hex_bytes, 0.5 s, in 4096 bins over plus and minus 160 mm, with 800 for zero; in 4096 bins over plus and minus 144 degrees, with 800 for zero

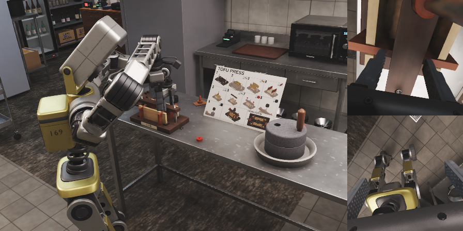R -93 500 1125, 0 100 0, 26 0 -97, 110. L -78 797 1701, 1 100 0, 63 -1 78, 54. Base. Camera 1760, -3 45 89, 100 6 0

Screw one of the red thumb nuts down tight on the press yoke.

80080080080080080000079A7FA5BE8048037D0818800800800
